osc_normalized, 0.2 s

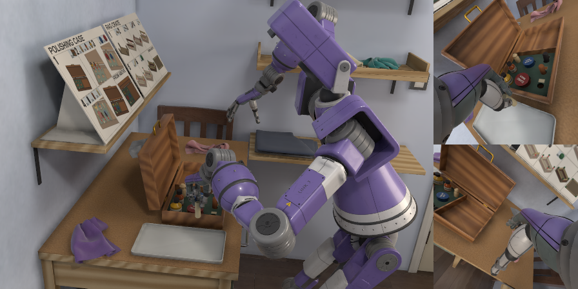R 310 -454 232, 0 0 -100, 100 0 0, 96, tips 15 -12 123, 21 106 124, 4 106 125, -13 107 122. L 448 40 118, 0 0 -100, -69 72 0, 8, tips 15 -34 124, 24 -54 125, 6 -61 125, -10 -43 56. Base. Camera 367 1209 826, 3 -92 -39, -100 -5 5

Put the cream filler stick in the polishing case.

[0.000, 0.000, 0.000, 0.000, 0.000, 0.000, -1.00, 0.000, 0.000, 0.000, 0.000, 0.000, 0.000, 0.000, 0.000, 0.000, 0.000, 0.000, 0.000, -0.085, -0.146, -0.001, 0.003, -0.004, -0.178, 1.00, 0.000, 0.000, 0.000, 0.000, 0.000, 0.000, 0.000, 0.000, 0.000, 0.000, 0.000, 0.000, 0.000, 0.000, 0.000]
